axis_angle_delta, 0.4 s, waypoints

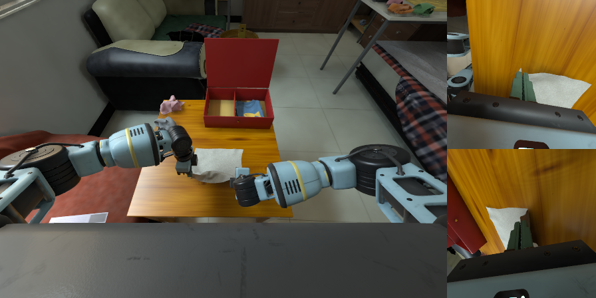R 439 -70 606, 51 -1 -86, -86 2 -51, 2. L 461 147 608, -18 0 -98, 98 -1 -18, 2. Base. Head 0 58. Camera 207 0 1217, 53 0 -85, 0 -100 0

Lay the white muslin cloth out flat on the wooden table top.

right position: -3.3 -0.1 -2.7; rotation: -0.10 -1.00 -0.01 3.2; gripper: 0.5
left position: -3.1 0.1 -1.6; rotation: 0.01 1.00 -0.01 8.6; gripper: 0.2
base: 0.0 0.0 0.0
